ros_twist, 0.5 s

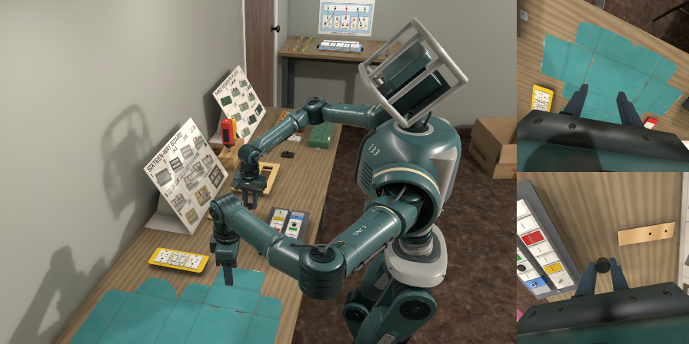R 524 -124 92, 1 -1 -100, 100 -9 1, 25. L 444 333 211, -1 -1 -100, -16 99 -1, 53. Base. Camera 144 1129 1047, 23 -82 -53, -97 -26 -2

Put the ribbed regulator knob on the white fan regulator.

right_twist: {linear: {x: -0.180, y: -0.036, z: 0.028}, angular: {x: 0.00, y: 0.00, z: 0.15}}
right_gripper: {position: 0.010}
left_twist: {linear: {x: 0.000, y: 0.000, z: 0.000}, angular: {x: 0.00, y: 0.00, z: 0.00}}
left_gripper: {position: 0.052}
cmd_vel: {linear: {x: 0.000, y: 0.000}, angular: {z: 0.000}}
